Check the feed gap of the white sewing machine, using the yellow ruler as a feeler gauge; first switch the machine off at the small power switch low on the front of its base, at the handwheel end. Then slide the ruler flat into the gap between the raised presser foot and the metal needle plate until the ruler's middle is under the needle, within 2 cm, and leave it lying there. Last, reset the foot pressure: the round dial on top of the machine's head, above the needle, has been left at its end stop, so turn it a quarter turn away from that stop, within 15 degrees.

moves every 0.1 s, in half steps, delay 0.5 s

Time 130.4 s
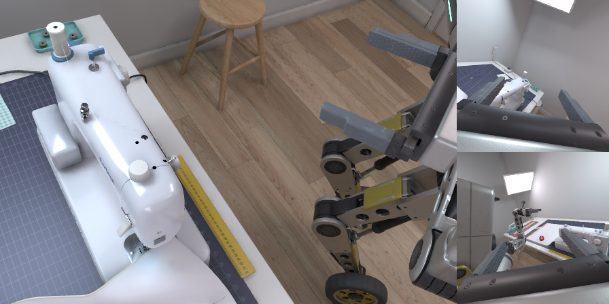C553 R589562454473507404404499527110e600626533 L542577336416507554552482583110e597645310

hold
L494512509495500496500
L482532523490500487500
L469554539484500481500
L462572552480502475486
L459584555479506472500
L457588554478510474474
L455588553477512476500
L456588551479514477485
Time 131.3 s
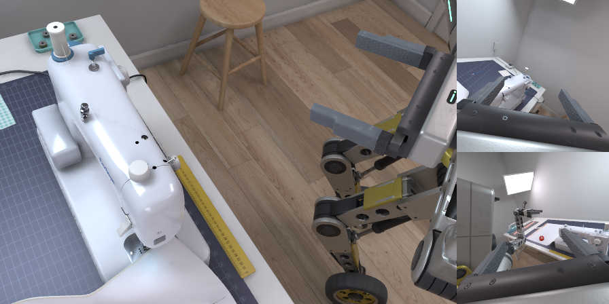C553 R589562454473507404404499527110e600626533 L540582339417515554551483584110e598645310

L457590549483516483500
L455590547486516486484
L454588546489510489500
L454584546491504494484
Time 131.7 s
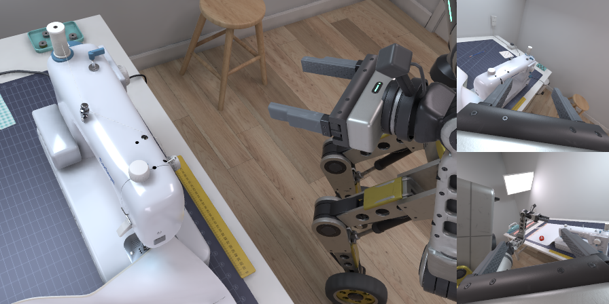C553 R589562454473507404404499527110e600626533 L530600351425539553553487584080e600644309

L452582550494500498500
L450580551496494500484
L448578550496486500500e466516521
L447576552497482501483e454542540
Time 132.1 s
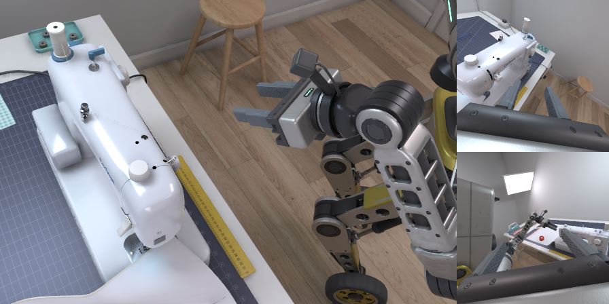C553 R589562454473507404404499527110e600626533 L521620362437555555560489579049e600640307

L447574556497478501500
L447572558497474501500
L447570558497470501500
L448570559496468500500
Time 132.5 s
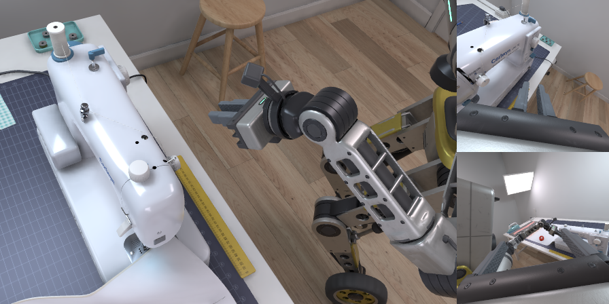C553 R589562454473507404404499527110e600626533 L510638372437560550558492581017e598638307

L448570559496466499500
L448568561498464499500
L454560557498466499500
L463550550496470499500e462510573
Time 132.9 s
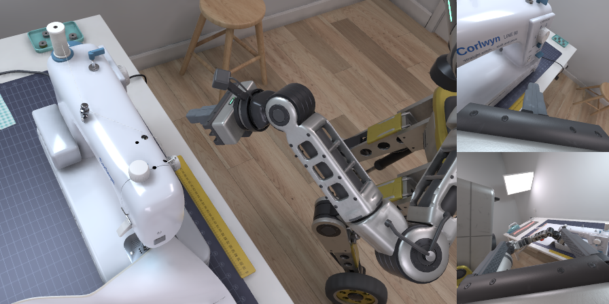C553 R589562454473507404404499527110e600626533 L499655384430561538544494590000e588649318

L467544545496474499500e450464538
L465548544499472497500e436434530
L462556545499468497500e434432553
L463552543497470497500e447452574
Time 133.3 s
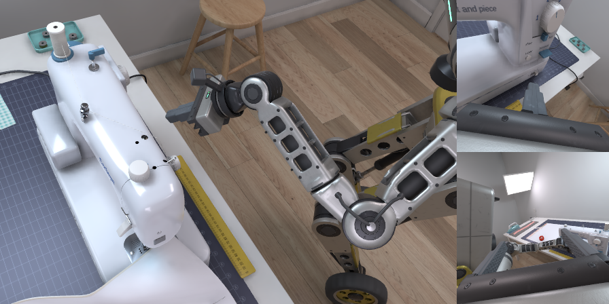C553 R589562454473507404404499527110e600626533 L488670397424563518520497598000e578661337

L473540536499476497500e467474573
L484524524501484498500e484488552
L494510510
hold
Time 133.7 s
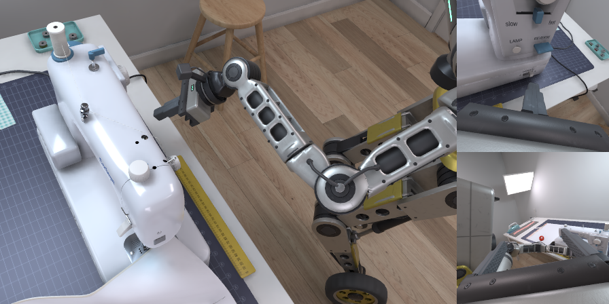C553 R589562454473507404404499527110e600626533 L480681407424564500499499600000e567656348

hold
hold
L477508493500498500500e493484506
L457514483e483470517
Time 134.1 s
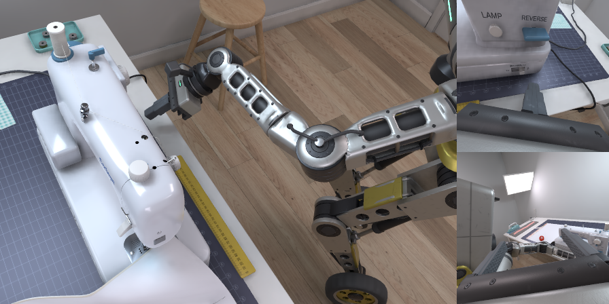C553 R589562454473507404404499527110e600626533 L475689413425565487483500599000e559649362

L462510483e487474512
L478506485e495488502
L496504483e495490491
L506500481e498490478
L512500481e499492476
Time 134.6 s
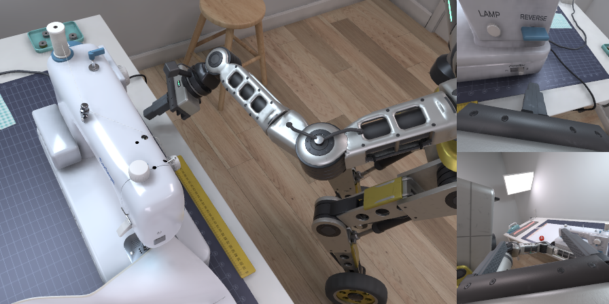C553 R589562454473507404404499527110e600626533 L473690413426565487483500598000e559647363

L514500480498498499500e501492477
L523496492e500492483
L525492512e499490493
L517492516e498492499
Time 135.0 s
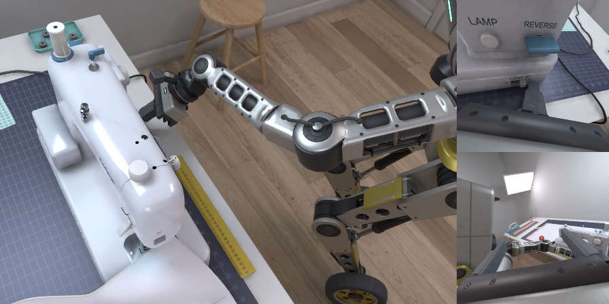C553 R589562454473507404404499527110e600626533 L468691409426565487482500598000e557643364

hold
hold
hold
L508492497502508501500
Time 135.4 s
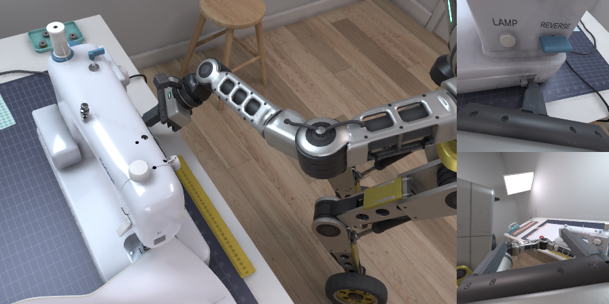C553 R589562454473507404404499527110e600626533 L471691406426565486482500598000e557641359

L513482488502518501500
L518472481502528501500
L523466481503534499500
L527464481503536499500
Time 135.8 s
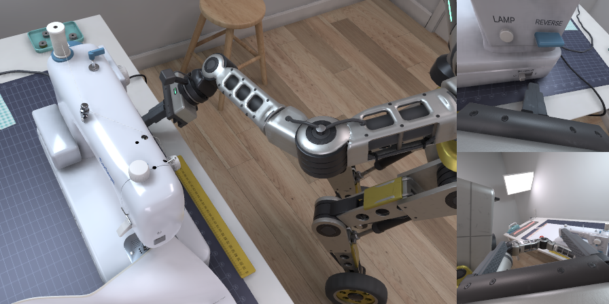C553 R589562454474507404404499526110e600626533 L473690408426566486482500598000e557640359

L530464480502536501500
L530466480502536501500
L532466480503536499500
L533466481501536498500
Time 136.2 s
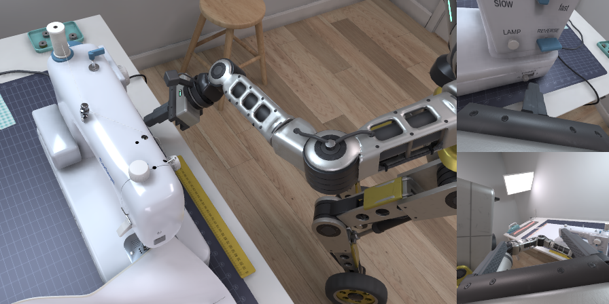C553 R589562454474507404404499526110e600626533 L476686406424565499497499600000e558639350

L536466480501536498510
L537468478501536498509
L539468479500536500516
L543470478502536501500e538470459
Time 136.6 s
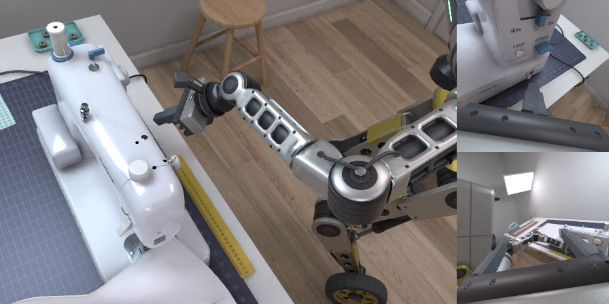C553 R589562454474507404404499526110e600626533 L483678401427565520524498597000e564633334

L546474475500536500509
L551478471498536499500
L556486467497538501508
L560500453499536504500
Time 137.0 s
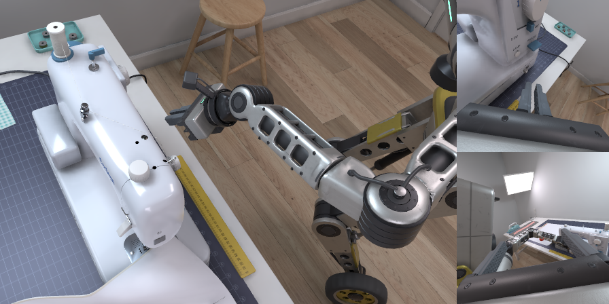C553 R589562454474507404404499526110e600626533 L491670397435566539549497587008e572627322

L565518440499532504507
L556534430498524506500
L548546424500516506504
L538554421500510506500
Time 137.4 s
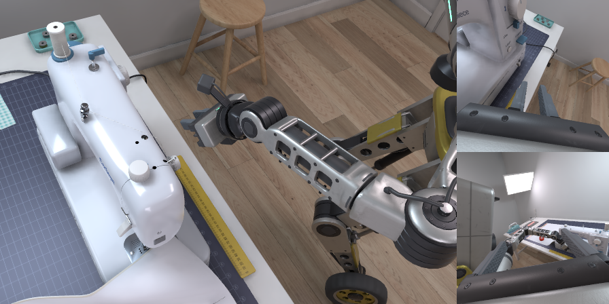C553 R589562454474507404404499526110e600626533 L501665391448566554570497571032e581622313

L528558419500506506500
L522560418500504504500
L518560417500502504500
L516558418502502505500
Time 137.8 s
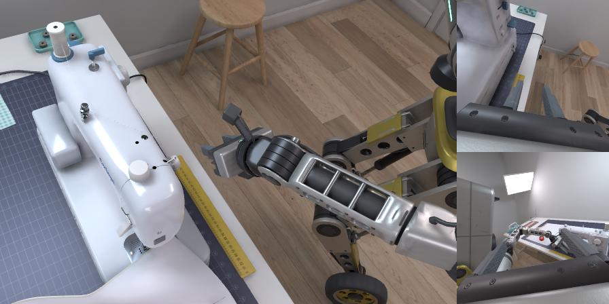C553 R589562454474507404404499526110e600626533 L514670377457564563583501555043e595620305

L514554422502502505500
L510544437502502505500
L504530457
L503516477499500502500
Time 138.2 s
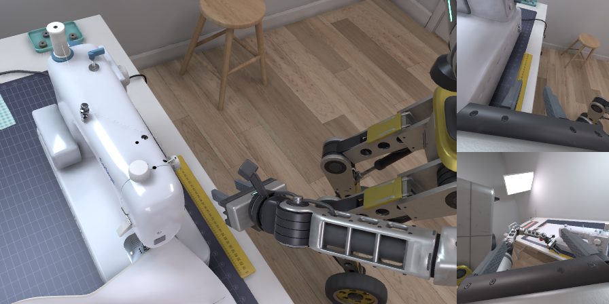C553 R589562454474507404404499527110e600626533 L520682359457563565585504552043e605618301

hold
hold
hold
hold
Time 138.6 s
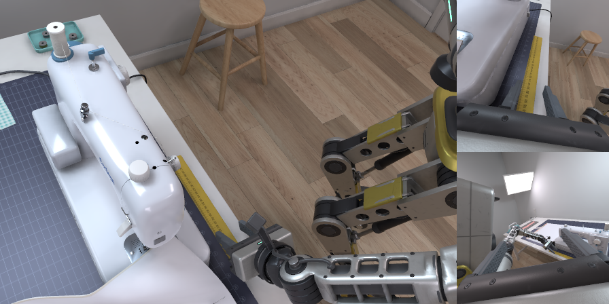C553 R589562454473507404404499527110e600626533 L523693344456560567585506552043e606618301

L497502501
L496506500
L495510502
L497510503
L499510502
L500512500
